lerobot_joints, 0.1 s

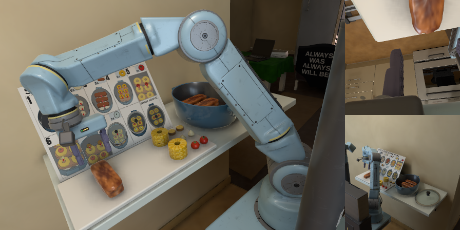R joints -35 28 28 78 -34 98 31, 351 427 130, -18 -1 -98, 1 -100 1, 58. Torso joints 355. Camera -124 479 432, 73 -50 -46, -61 -79 -11
{"j1.pos": -35.3, "j2.pos": 28.4, "j3.pos": 27.6, "j4.pos": 78.0, "j5.pos": -34.0, "j6.pos": 98.4, "j7.pos": 31.0, "grip.pos": 80, "t1.pos": 354.9}

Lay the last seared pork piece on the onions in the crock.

{"j1.pos": -34.8, "j2.pos": 28.6, "j3.pos": 27.5, "j4.pos": 79.0, "j5.pos": -33.4, "j6.pos": 96.8, "j7.pos": 31.3, "grip.pos": 80, "t1.pos": 354.7}
